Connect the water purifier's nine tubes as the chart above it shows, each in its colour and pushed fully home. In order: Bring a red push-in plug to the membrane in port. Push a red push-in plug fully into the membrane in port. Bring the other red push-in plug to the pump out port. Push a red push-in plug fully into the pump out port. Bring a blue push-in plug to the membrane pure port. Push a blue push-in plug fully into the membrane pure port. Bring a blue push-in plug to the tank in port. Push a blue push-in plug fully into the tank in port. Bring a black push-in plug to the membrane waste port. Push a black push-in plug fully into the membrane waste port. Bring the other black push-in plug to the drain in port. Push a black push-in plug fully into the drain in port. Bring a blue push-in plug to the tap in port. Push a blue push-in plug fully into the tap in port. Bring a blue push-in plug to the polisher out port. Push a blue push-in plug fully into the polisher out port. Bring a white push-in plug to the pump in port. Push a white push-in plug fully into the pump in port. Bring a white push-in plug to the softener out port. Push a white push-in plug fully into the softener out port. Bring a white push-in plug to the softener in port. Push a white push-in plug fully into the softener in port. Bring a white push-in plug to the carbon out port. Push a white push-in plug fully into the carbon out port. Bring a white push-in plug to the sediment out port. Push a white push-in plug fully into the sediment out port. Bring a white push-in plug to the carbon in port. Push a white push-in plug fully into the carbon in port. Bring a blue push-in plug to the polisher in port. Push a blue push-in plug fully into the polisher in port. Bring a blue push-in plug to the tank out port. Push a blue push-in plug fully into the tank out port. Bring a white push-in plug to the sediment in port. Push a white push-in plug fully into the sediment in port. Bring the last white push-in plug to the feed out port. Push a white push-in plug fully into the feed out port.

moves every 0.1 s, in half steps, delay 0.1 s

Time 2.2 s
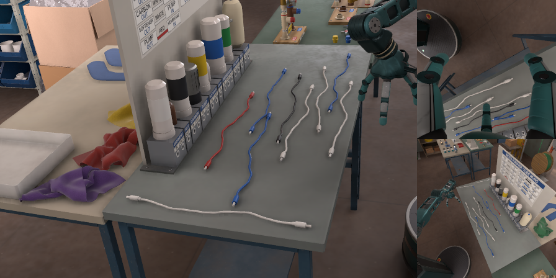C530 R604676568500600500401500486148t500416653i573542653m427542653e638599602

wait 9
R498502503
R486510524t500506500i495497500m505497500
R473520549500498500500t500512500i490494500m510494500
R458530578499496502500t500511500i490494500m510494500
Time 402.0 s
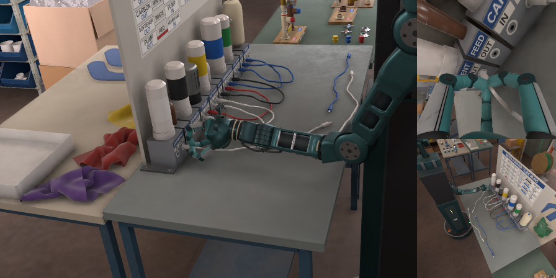C530 R465705586418550528548586484003t500494633i510506637m490506637e575681532

R556450492517490499500t500487504i507504499m494504499
R553448506534480490500m492505501
R532464524546470481500m494503502
R511480537552466475500i502501501
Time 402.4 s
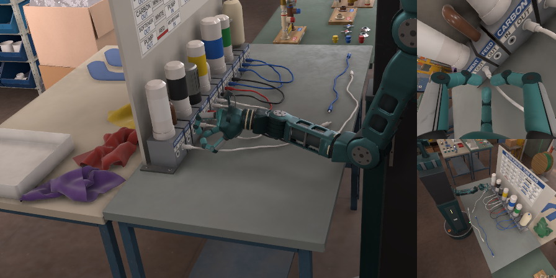C530 R475696586417549528553585506019t500482636i515509636m485509636e582684529

R505490538551466472500
R511494537551466472500
R519492535551464472500
R520494533551464472500
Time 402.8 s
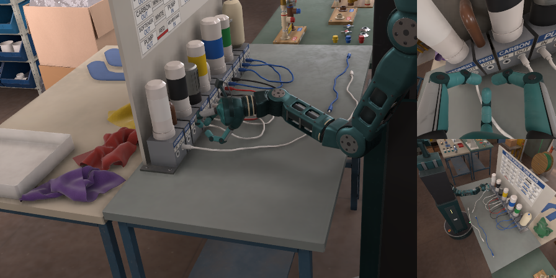C530 R477694594421555528561563549022t500481637i517510636m483510636e579681538

R516498535552464471500
R515502534551464470500
R515504534551464470500
R518506532548464470500
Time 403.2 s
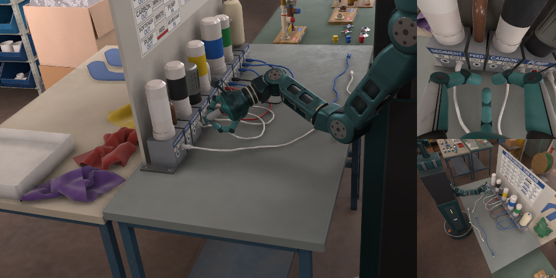C530 R481694601426560530552524582022t500481637i517510636m483510636e575676547

R522504534548462470500
R523504535548462470500
R522504537548462470500
R521504538548462470500
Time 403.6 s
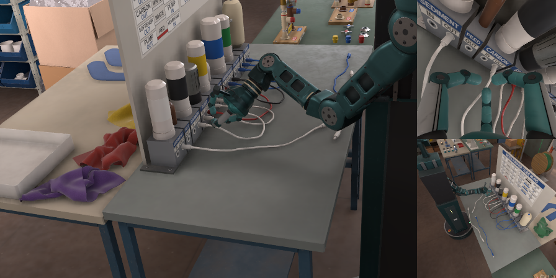C530 R485695609430564532528483594022t500481637i517510636m483510636e570670555

R523502539548460470500
R527500541546460469500
R530498543546460469500
R530498543546460469500
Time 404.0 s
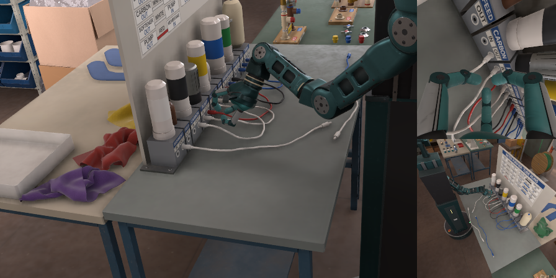C530 R491696618434567535493448585022t500481637i517510636m483510636e567664561

R534498541545460467500
R538500539542458465500
R540502535539458462500
R544504531535458460500
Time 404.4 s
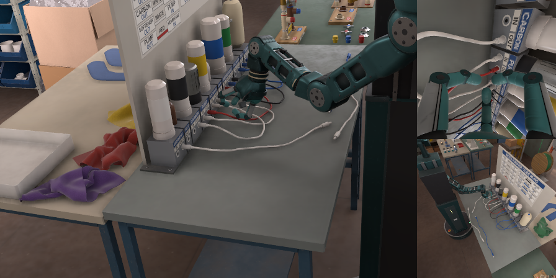C530 R499696627440570537455431557022t500481637i517510636m483510636e564660564

R549506527532456458500
R555508521527456455500
R558510516522458451500
R562512509519458448500
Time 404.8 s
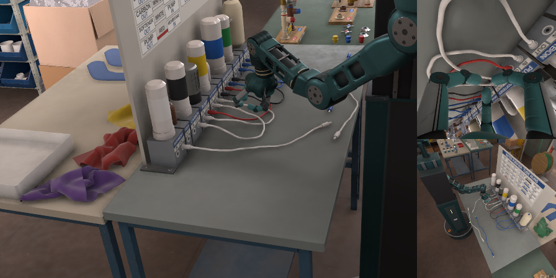C530 R510697632451580536422442523022t500481637i517510636m483510636e563658565

R566512502514458445500
R569512494510462443500
R570508488508464444500
R572506477504464442500
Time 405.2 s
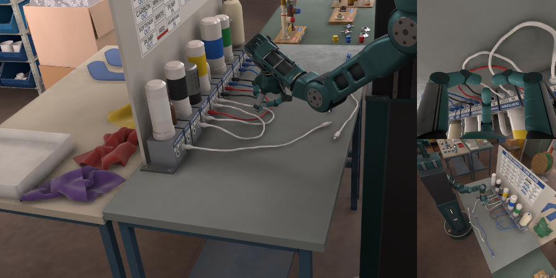C530 R525700632476592532403477492022t500481637i517510636m483510636e563660563

R574506470502466438500
R575502463498470436500
R577502457497474435500
R577502448497478435500
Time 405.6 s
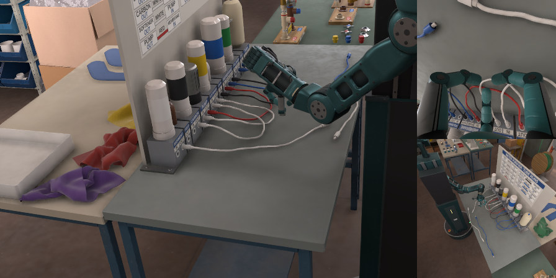C530 R543701625511595530407520469022t500481637i517510636m483510636e563665557

R575502444497480438500
R561502452496484449500
R545502464496490463500
R524502479499494478500
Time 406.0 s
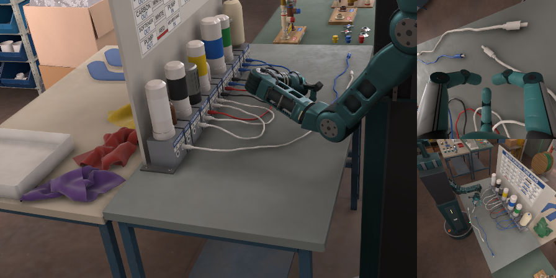C530 R558700615543585531428553456022t500481637i517510636m483510636e567673546

hold
hold
hold
hold
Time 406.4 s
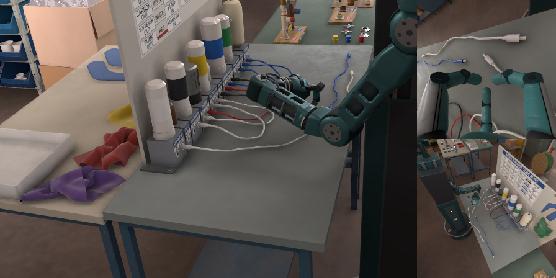C530 R560701613548582532432558455022t500481637i517510636m483510636e569675544

R519512504500504500500
R537526508500508500500
R546538509500510500500
R543544507500508500500
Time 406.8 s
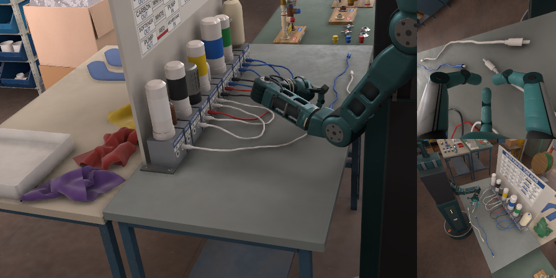C530 R565704614549582530430558458022t500481637i517510636m483510636e570675544

R532542505500506500500
R520534502500504500500
R509530501
R504528500
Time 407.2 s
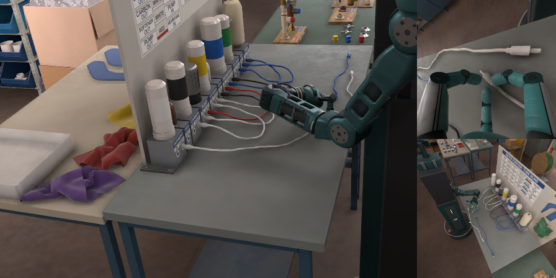C530 R571712615550582528429558460022t500481637i517510636m483510636e574677544

R503516499
hold
Rm500500501
hold
